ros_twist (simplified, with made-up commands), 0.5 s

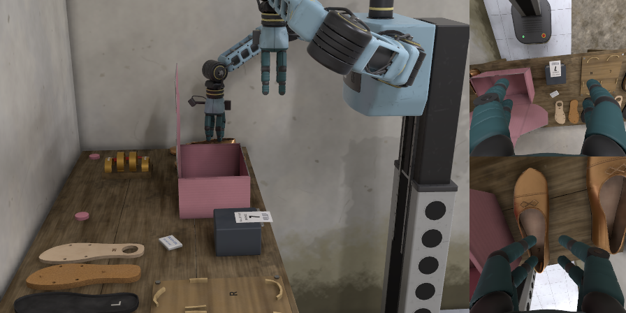R 482 -360 116, 1 0 -100, -17 -99 0, 32, tips 19 -24 131, 19 24 131, -19 24 131, -19 -24 131. L 342 157 403, 0 0 -100, 6 100 0, 112, tips 19 66 131, 19 -66 131, -19 -66 131, -19 66 131. Base. Camera 473 1457 677, -3 -94 -33, -100 3 0

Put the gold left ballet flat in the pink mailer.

right_twist: {linear: {x: -0.004, y: 0.002, z: -0.116}, angular: {x: 0.00, y: 0.00, z: 0.03}}
right_gripper: {position: 0.032}
right_thumb: {thumb_x: 0.000, thumb_y: 0.000, thumb_z: 0.000}
right_index: {index_x: 0.000, index_y: 0.000, index_z: 0.000}
right_middle: {middle_x: 0.000, middle_y: 0.000, middle_z: 0.000}
right_ring: {ring_x: 0.000, ring_y: 0.000, ring_z: 0.000}
left_twist: {linear: {x: 0.000, y: 0.000, z: 0.000}, angular: {x: 0.00, y: 0.00, z: 0.00}}
left_gripper: {position: 0.112}
left_thumb: {thumb_x: 0.000, thumb_y: 0.000, thumb_z: 0.000}
left_index: {index_x: 0.000, index_y: 0.000, index_z: 0.000}
left_middle: {middle_x: 0.000, middle_y: 0.000, middle_z: 0.000}
left_ring: {ring_x: 0.000, ring_y: 0.000, ring_z: 0.000}
cmd_vel: {linear: {x: 0.000, y: 0.000}, angular: {z: 0.000}}
